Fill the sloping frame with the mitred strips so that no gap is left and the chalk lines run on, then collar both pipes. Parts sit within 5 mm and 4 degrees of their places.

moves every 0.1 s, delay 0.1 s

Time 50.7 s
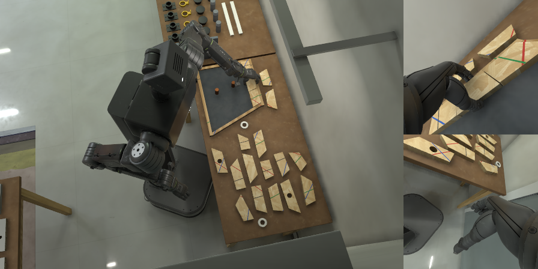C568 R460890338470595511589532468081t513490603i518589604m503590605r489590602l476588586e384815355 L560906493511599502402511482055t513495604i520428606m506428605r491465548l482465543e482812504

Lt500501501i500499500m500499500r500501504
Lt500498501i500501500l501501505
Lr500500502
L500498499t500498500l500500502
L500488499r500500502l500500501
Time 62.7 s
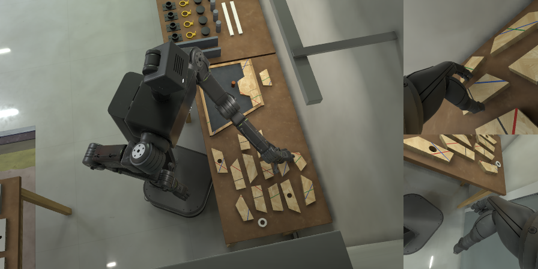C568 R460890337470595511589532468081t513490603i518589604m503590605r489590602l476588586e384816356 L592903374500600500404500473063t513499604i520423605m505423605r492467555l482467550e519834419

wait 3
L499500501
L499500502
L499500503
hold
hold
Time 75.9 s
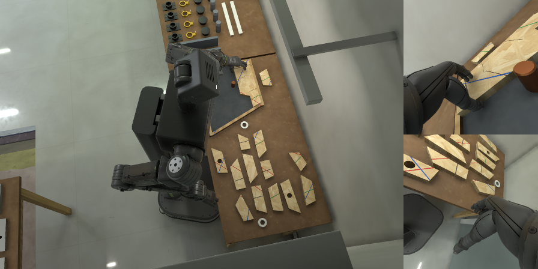C568 R492890328468595505593532484081t513490603i518589604m503590605r489590602l476588586e415816333 L542905514528596506406528483057t513495605i519425605m505426605r492466556l482467550e462820481

L501475498t500504500
L504473491500500501500
L510481481499499501500
L517491467499498502500
L524496454499497502500
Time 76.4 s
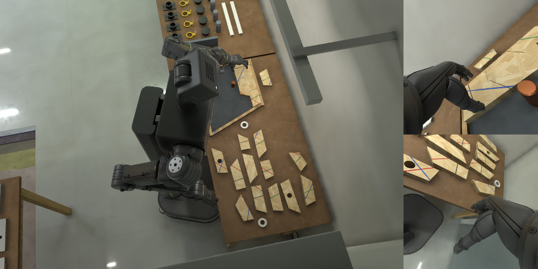C568 R492890328468595505593532484081t513490603i518589604m503590605r489590602l476588586e415816333 L545897508527596505405527482063t513498605i520423605m505423605r492466556l482467550e459813485

L530498443500497503500
L533499436499496504500e520506507
L535498432499496504500e527511506
L535499431499496504500
L536498431499496504500
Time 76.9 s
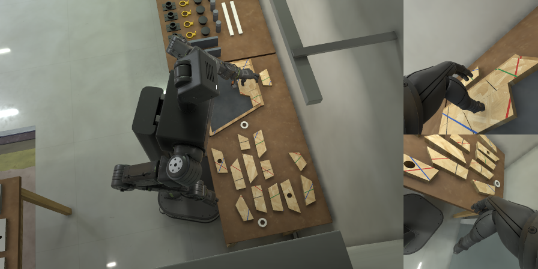C568 R493890328468595505593532484081t513490603i518589604m503590605r489590602l476588586e415816333 L558897485522597506405522477063t513498605i520423605m505423605r492466556l482467550e465815487

L535499431499496504500
L535499431498496504500
L535499431498496504500e536538469
L536499431498496504500e538538462
L536499431499496504500e540536456
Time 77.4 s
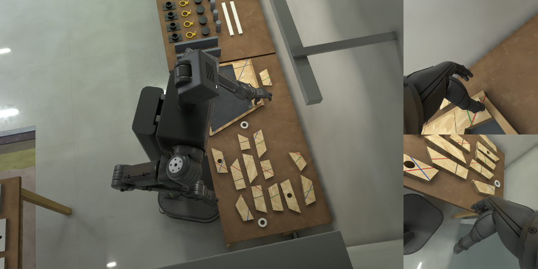C568 R493890328468595505593532484081t513490603i518589604m503590605r489590602l476588586e415816333 L573897455515599505406516470063t513498605i520423605m505423605r492466556l482467550e479829479

L536499431498495504500
L536498431498495504500
L535498431498496504500
L535498431498496503500
L535499432498496503500
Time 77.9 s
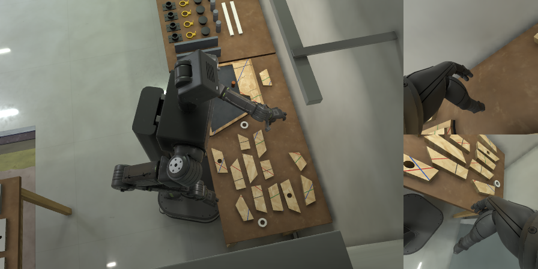C568 R493890328468595505593532484081t513490603i518589604m503590605r489590602l476588586e415816333 L589897425509600504408510463063t513498605i520423605m505423605r492466556l482467550e497844457

L536499432498496503500e546503440
L535499432498496504500e548496440
L534498433498496504500e548489440
L532498437498496503500e545483444
L528500443498496502500e546477454
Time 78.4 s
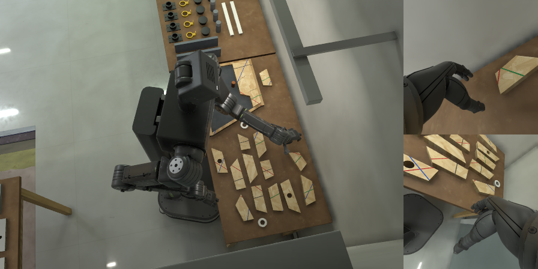C568 R493890328468595505593532484081t513490603i518589604m503590605r489590602l476588586e415816333 L606896393502600501410503456063t513498605i520423605m505423605r492466556l482467550e522843425

L523506454498497502500e544475467
L517512467e539475476
L510517481499499501500e529479483
L505517491e520484488
L501512497e511491494
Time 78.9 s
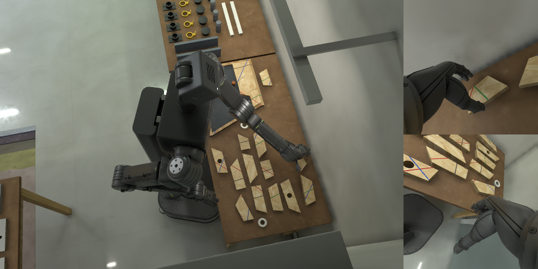C568 R493890328468595505593532484081t513490603i518589604m503590605r489590602l476588586e415816333 L614901379500600500411500454063t513498605i520423605m505423605r492466556l482467550e536834415

L500506500e505497498
hold
hold
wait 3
L499499502
L498499502
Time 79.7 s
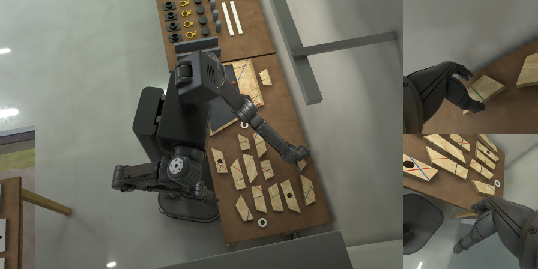C568 R493890328468595505593532484081t513490603i518589604m503590605r489590602l476588586e415816333 L614903378500600500411500454063t513498605i520423605m505423605r492466556l482467550e538832413

hold
hold
hold
L499506500t500499500i500502500m500502500
L499513499t500496500i500505500m500505500e508492492
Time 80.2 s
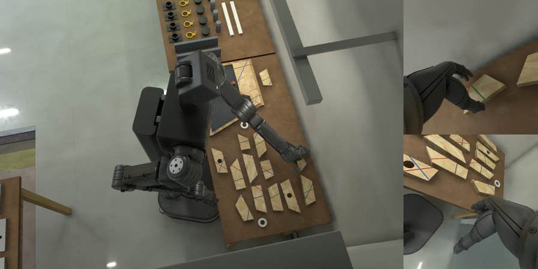C568 R493890328468595505593532484081t513490603i518589604m503590605r489590602l476588586e415816333 L614904378500600500411500454063t513498605i520423605m505423605r492466556l482467550e538832414

L499515499e510490490
L499513500t500496500i500505500m500505500e509491492
Lt500496500i500505500m500505500e505496496
L499503501t500496500i500505500m500505500
Li500505500m501505500
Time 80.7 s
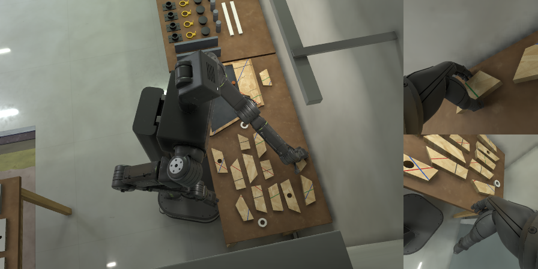C568 R493890328468595505593532484081t513490603i518589604m503590605r489590602l476588586e415816333 L614909378500600500411500454051t513493605i520430605m505430605r492466556l482467550e541829411

Lt500496500i500505500m501505500
Lt500501500i499500500m500501500
Lt500487498i499505499m500506498r500500499l500500499
Lt502472495i499512498m499512496r500500497l500500498
Lt503463490i499517497m499517495
Li499517497l501500498
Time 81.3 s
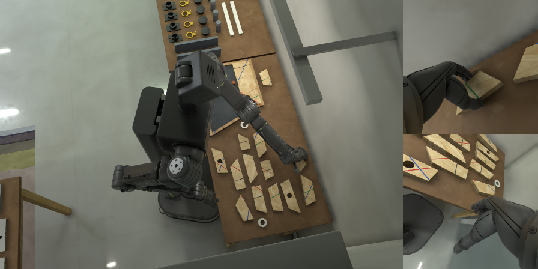C568 R493890328468595505593532484081t513490603i518589604m503590605r489590602l476588586e415816333 L613909378500600500411500454044t513490604i520434605m505434605r492466554l482467549e541829411

L499496501t503463489i498520496m500519494r500500498l501499498
L495483507t503464489r500500498e496511526
L488469516501501499500r500500498l500500498e490519549
L476462531502503498500e481524570
L465464544502505497500r499500498l500500498e470524576
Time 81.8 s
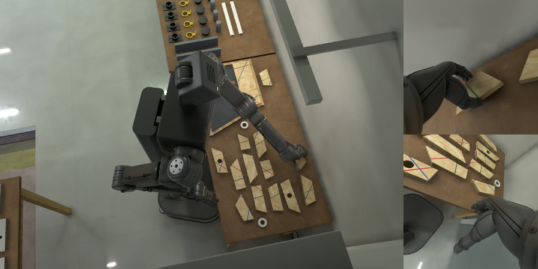C568 R493890328468595506593532484081t513490603i518589604m503590605r489590602l476588586e415816333 L612902381501600500411501454043t513490605i520434605m506434605r492466551l483467546e539833418

L456475556502506496500e461519578
L452487562502506495500e456511578
L450496565503506494500r500499498l500499499e455501578
L449499566503507494500
L449500566503507494500
